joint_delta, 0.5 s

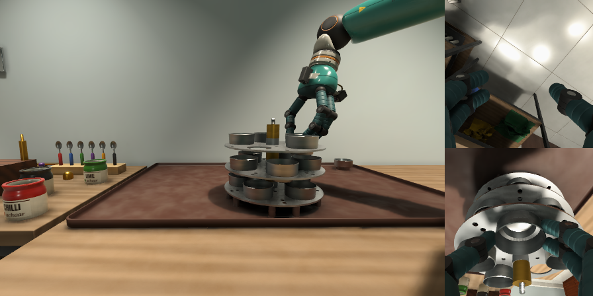R joints 109 134 -88 107 -53 79 19, 344 -503 141, 15 32 -93, -91 42 0, 47, tips 0 -32 145, 12 31 146, -12 33 146. L joints 142 98 -103 109 -69 91 113, 456 357 176, 0 0 -100, 24 97 0, 66, tips 0 42 145, 12 -41 147, -12 -40 147. Torso joints 375. Base. Head -46 7. Camera 158 -66 160, 69 -71 -12, -72 -70 0

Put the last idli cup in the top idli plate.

R500500500500500500500518t500491500i500510500m500508500 L500500500500500500500501t500500500i500500500m500500500 B500500500 E501500
